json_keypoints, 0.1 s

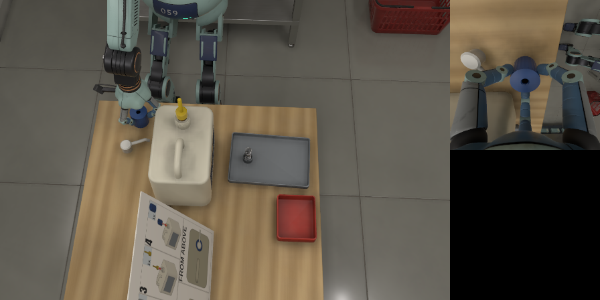R 471 -27 42, 0 0 -100, -89 46 0, 45, tips 0 -31 146, 27 16 146, -25 16 146. Camera 1185 313 1310, -44 -6 -89, -12 99 -1
{"arm": {"points": [471.4, -27.2, 161.9, 499.8, -42.2, 41.8, 442.2, -12.2, 42.0], "thumb": [0.0, -30.6, 145.9], "index": [26.7, 15.7, 146.1], "middle": [-25.5, 15.6, 145.8]}}

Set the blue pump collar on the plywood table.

{"arm": {"points": [471.5, -27.3, 161.5, 502.7, -43.7, 41.4, 439.2, -10.8, 41.7], "thumb": [0.0, -34.6, 145.9], "index": [30.2, 17.8, 146.1], "middle": [-29.0, 17.6, 145.8]}}
